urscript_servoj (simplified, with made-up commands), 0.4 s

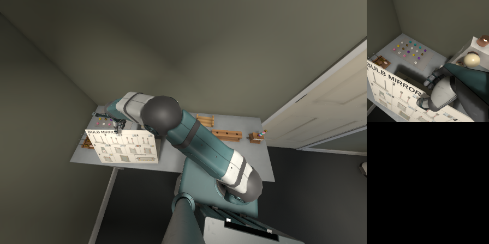R joints -73 50 79 33 72, 221 639 268, -53 24 -82, 85 17 -50, 35, tips 15 22 125, 21 72 126, 4 72 126. Torso joints 795. Base. Head 12 62. Camera 3 187 948, 46 10 -88, 22 -98 0
servoj([-1.2682, 0.8775, 1.3795, 0.5768, 1.2650])
rq_move(162)
set_thumb([0.015, 0.022, 0.125])
set_index([0.021, 0.072, 0.126])
set_middle([0.004, 0.072, 0.126])
set_torso([0.795])
set_base([0.000, 0.000, 0.0000])
set_head([0.2179, 1.0825])

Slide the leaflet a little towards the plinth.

servoj([-1.2767, 0.8898, 1.3989, 0.5439, 1.2640])
rq_move(163)
set_thumb([0.015, 0.022, 0.124])
set_index([0.021, 0.072, 0.125])
set_middle([0.004, 0.071, 0.125])
set_base([0.000, 0.000, -0.0002])
